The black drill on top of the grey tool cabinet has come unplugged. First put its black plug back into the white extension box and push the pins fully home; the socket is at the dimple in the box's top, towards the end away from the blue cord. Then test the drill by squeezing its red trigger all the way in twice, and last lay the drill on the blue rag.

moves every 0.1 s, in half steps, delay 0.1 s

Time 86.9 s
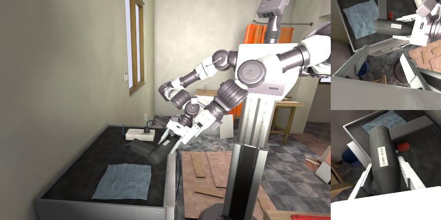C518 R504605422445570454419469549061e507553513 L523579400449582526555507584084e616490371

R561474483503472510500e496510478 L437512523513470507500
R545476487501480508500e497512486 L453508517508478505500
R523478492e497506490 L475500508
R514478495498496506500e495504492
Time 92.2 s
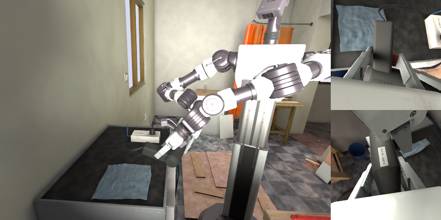C518 R516604419453569446412463530061e506554508 L496600411441577523534498594069e597518390

L504496494496500502500
hold
hold
hold
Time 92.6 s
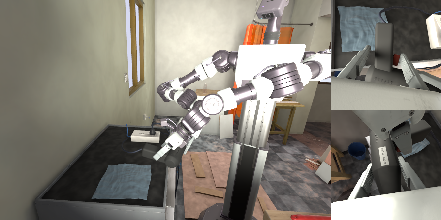C518 R515604419452569446412463530061e506554508 L496600410440577523534499594077e597518390

L504494496498498502460
L504494496498498502460
L506494496498498500460
L506494494498498500460
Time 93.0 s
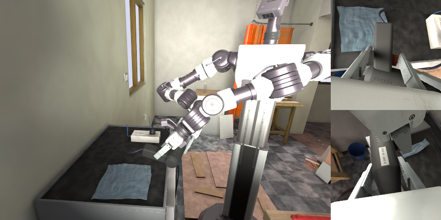C518 R516604419452569446412463530061e506554508 L496600410440577522534499594063e597518390

L506494494498500500490
L506494496498500502490
L506494496498500502490
L506494496498498502490
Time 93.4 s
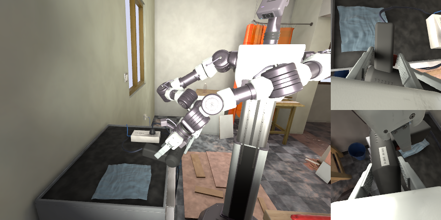C518 R516603419452569445412462530061e506554508 L496600410441577523534499594060e597518390

hold
hold
hold
L504496496496500502521
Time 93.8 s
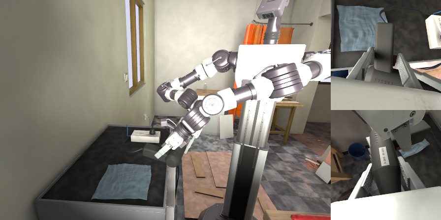C518 R516603419452569445412463530060e506554508 L496600410441577523534497594059e597518390

hold
hold
L504496494496498502500
L508490497
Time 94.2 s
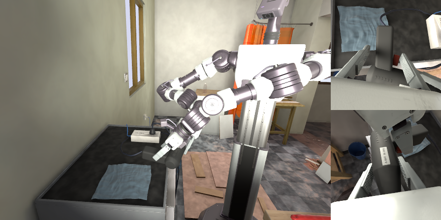C518 R516604419453569446412463530061e506553508 L495600410440577523534498594081e597518390

L520480493
L529464488
L541452483
L547444485
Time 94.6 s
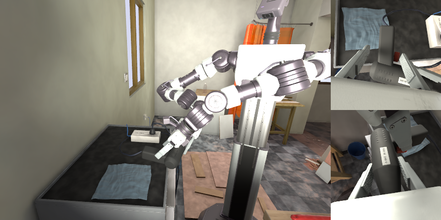C518 R515605419452570446412463530061e506554508 L498596408440577522533500594081e599515387

L553442482
R504480498496500506500 L557442482
R493484490494504504500 L568450477
R482488479492508501500e484476471 L576460474
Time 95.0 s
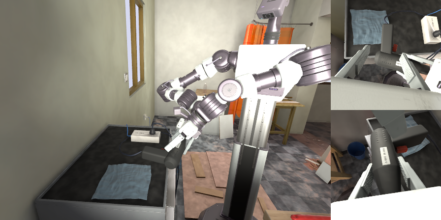C518 R515604419452569447412463531061e506554508 L508585404440577521533500594081e607505376

R476490474492510499500e468444474 L574474476
R470488478492512499500e471442486 L563484479
R473486482492510499500e489468491 L555488484
R472484480490510499500e501492486 L555488486
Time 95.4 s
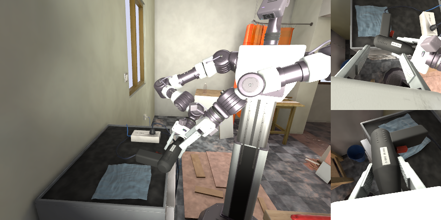C518 R509607415451570449414468539061e501547505 L521581399440577522533500594081e619499367

R460486469490516499500e506502477 L571488481
R447492460488522495500e508506471 L584486476
R440494452487524493500e508506467 L576486474
R438496452485524493500e505508466 L557492482
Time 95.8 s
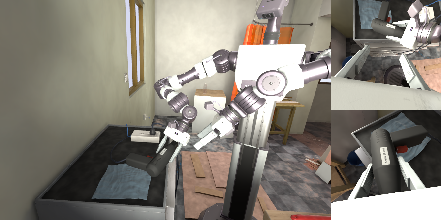C518 R499609409449571451417476551061e501547502 L535578395440577521533500594081e630496360

R434494453485524493500e507506463 L530494494
R435496457485524493500e509508461 L512498501
R435498459485524493500e511508457
R435500459486524495500
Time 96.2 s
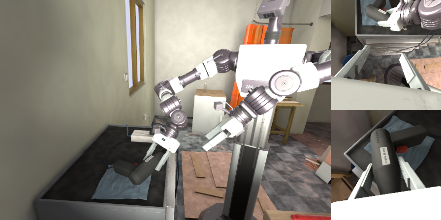C518 R485611399448573455426487566061e502550495 L540578393440577522533500594081e637495358

R437500459488524495500
R443502460487522493500
R460516469489516493500
R476532480493510492500
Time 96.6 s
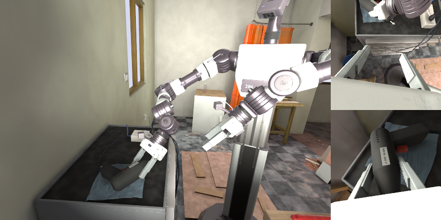C518 R472614391444572459437496578061e503552487 L540578393440577522533500594081e637495358

R489534491
R502532498
R504532502
R506530500
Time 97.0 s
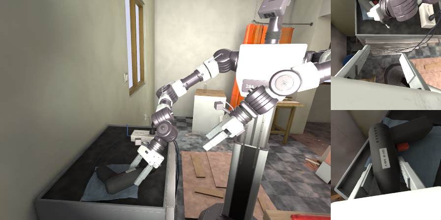C518 R469619389440571462441493580061e505554482 L540578393440577522533500594081e636495358

hold
R506518498
hold
hold
hold
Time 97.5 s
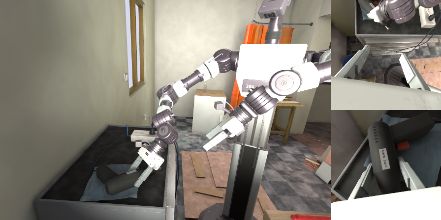C518 R469621389440571463441493581060e506554482 L540578393440577522534500594081e636495358

hold
L498498500
L494500498
hold
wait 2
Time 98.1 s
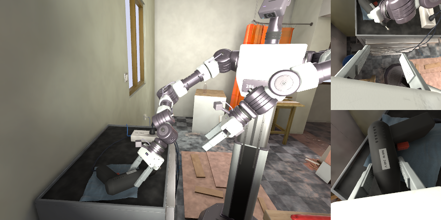C518 R469621389440571463441493581060e506554482 L539578393440577522534500594081e636495358

R512510501494498494500
R518506503496498500500
R529504506498498502500
R539502507500498504500
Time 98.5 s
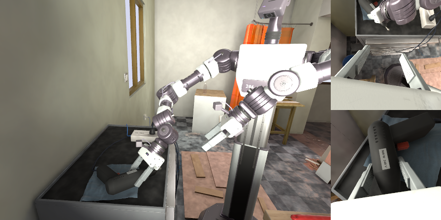C518 R470620389440570462442494581060e506555482 L539578393440577522534500594081e636495358

R547502507
R545500507
R532486504
R518472503
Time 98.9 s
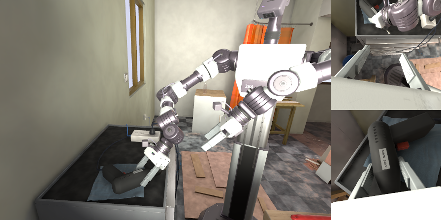C518 R476620390439570462442493581060e506556483 L539578393440577522533500594081e636495358

R506458500
R502450498
R504460500
L508496503
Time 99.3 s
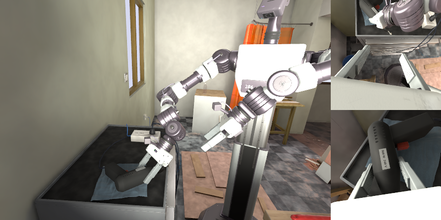C518 R478617390441571463441493581060e507557484 L538578392440577522533499594081e636495358

R506478502
hold
hold
hold
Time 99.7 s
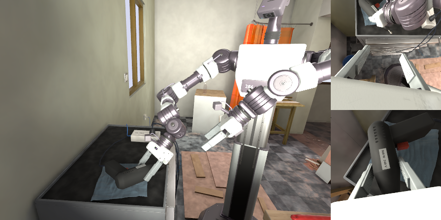C518 R478615390440571462441494581060e507557485 L539578393440577522533500594081e636495358

hold
R504486502500500506500
R506482502
R506482502
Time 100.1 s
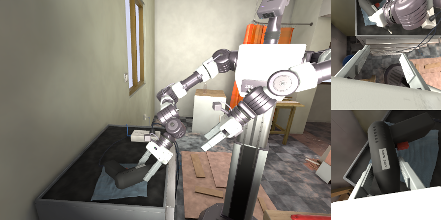C518 R478615390440571463441493581060e507557484 L539578393440577522534499594081e636495358

hold
hold
R486486499
R467488494
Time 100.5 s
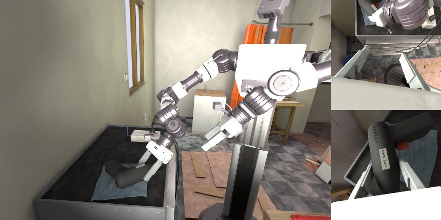C518 R478614390440571463442493581060e507557484 L539578392440577522533500594081e636495358

R453488491
R453490489
R463496493
R480504495
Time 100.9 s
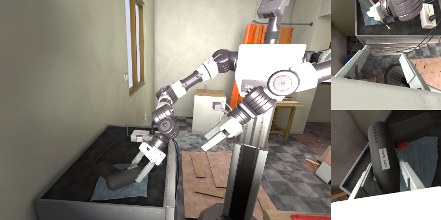C518 R468615388441571463442493581060e505554482 L539578393440577522533500594081e636495358

R496512500
R504510500
R506508502
R506508502
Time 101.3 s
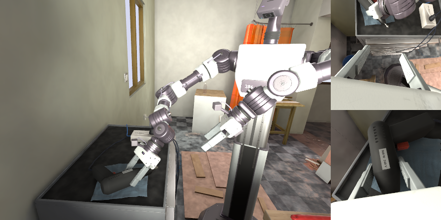C518 R466619388440571463442493581060e505554481 L539578393440577522533500594081e636495358

R506504502
hold
hold
hold
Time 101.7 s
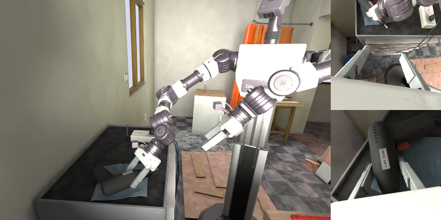C518 R466620388439571463442493581060e506554480 L539578393440577522534500594081e636495358

R504504500500498498523
R504500500
hold
hold
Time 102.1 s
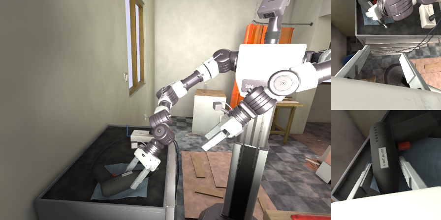C518 R466621387441572463441493581068e506555480 L539578393440577522534500594081e636495358

R502498504500500502500
hold
hold
hold
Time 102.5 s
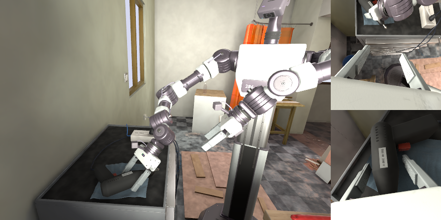C518 R466621388440571463441493581084e506554480 L539578393440577522534500594081e636495358

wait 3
R504500502
hold
R504500502
hold
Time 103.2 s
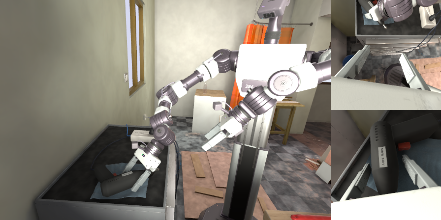C518 R466621388440571463441493581084e506555481 L539578393440577522534500594081e636495358

hold
R513484507
R525468514
R536448521
R542434525
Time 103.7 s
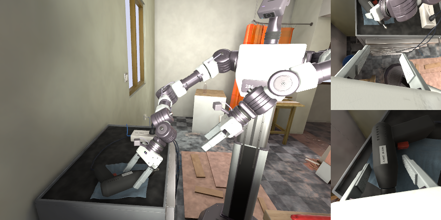C518 R469618389440571463441493581084e505554482 L539578393440577522534500594081e636495358

R538418523
R530414520500502500520
R516430527502504498500
R505454536502508494500
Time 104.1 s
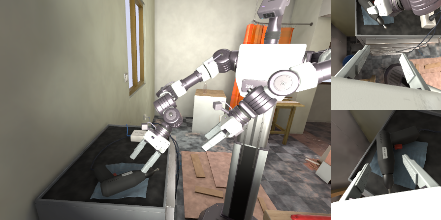C518 R476601395440571463442493581093e506556485 L539578393440577522533500594081e636495358

R499466540502508494500e499494484
R495470546501510492500e461434493
R485478575503516488500e435384517
R474488608505524482500e439378547
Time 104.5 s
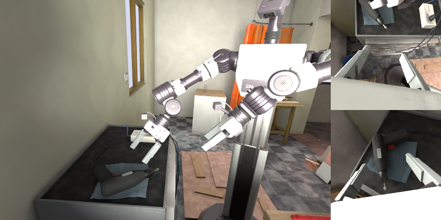C518 R474596402441574466446495584104e504552484 L539578393440577522534500594081e636495358

R471496626505528480500e459400565
R473496626504528478500e473416572
R475496624504526478500e483422575
R475494620505526480500e491428575
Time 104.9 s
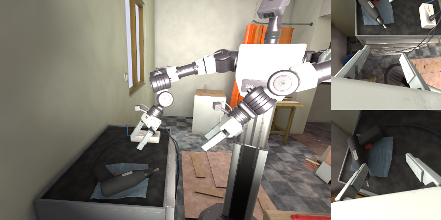C518 R468595428448583479463500593104e494527500 L539578393440577522534500594081e636495358

R475496620505526480500e500440580
R477496618503526480500
R479500618503526480500
R483506620503526480500
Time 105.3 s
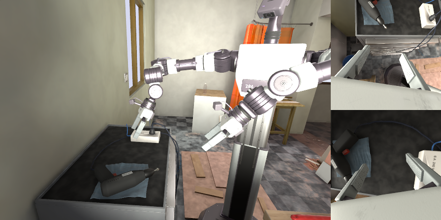C518 R463595449456589488478502598104e494518513 L539578393440577522534500594081e636495358

R489516619505526480500
R495522617505524480500
R500528612503524482500
R501528602503522484500
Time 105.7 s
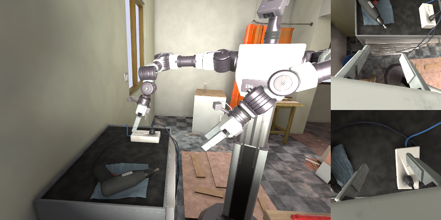C518 R460599473468595498496501600104e498510527 L539578393440577522534500594081e636495358

R504524580503518488500
R504516554501512492500
R504508528
R503500510500502498500
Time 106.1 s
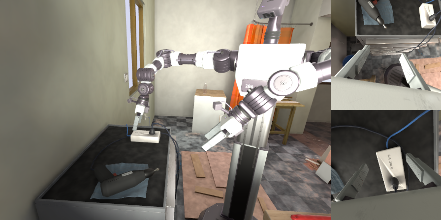C518 R460604487475597502507500600104e501506533 L539578393440577522534500594081e636495358

hold
hold
hold
hold
R502512504
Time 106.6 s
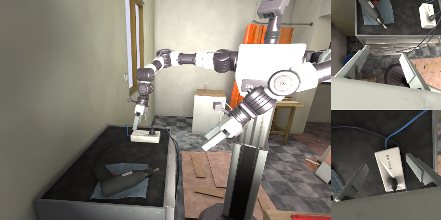C518 R460604488476597502508500600104e502505534 L539578393440577522533500594081e636495358

R502528506
R503544508
R502550506
R502550504
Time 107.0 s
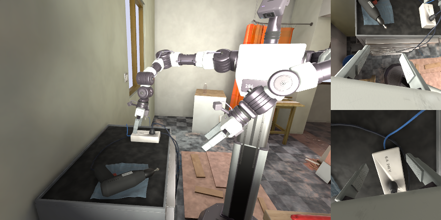C518 R460610488476597502508500600104e501507533 L539578393440577522533500594081e636495358

R504546502
R504538502
R504532502
R502518500
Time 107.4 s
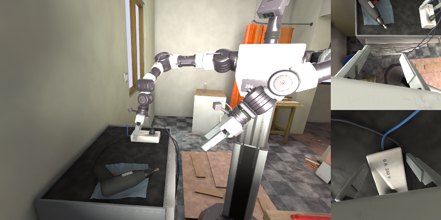C518 R460620489476597502508500600104e500511530 L539578393440577522534500594081e636495358

hold
hold
R504498502500500500474
hold
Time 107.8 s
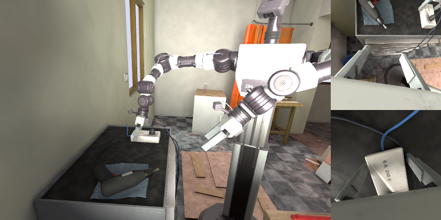C518 R460621489476597502507500600103e500512529 L539578393440577522533500594081e636495358

hold
hold
hold
hold
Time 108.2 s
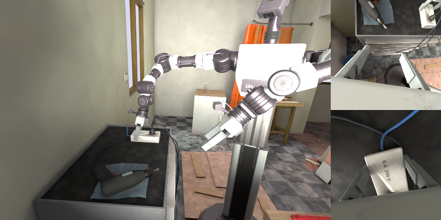C518 R460621489476597502507500600085e500512529 L539578393440577522533500594081e636495358

R502496500500500500492
hold
hold
hold
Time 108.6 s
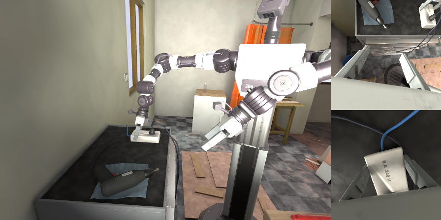C518 R460621489476597502507500600084e500512529 L539578393440577522534500594081e636495358

R504478500
R502460502
R493446509500498500500
R479446520500496500500
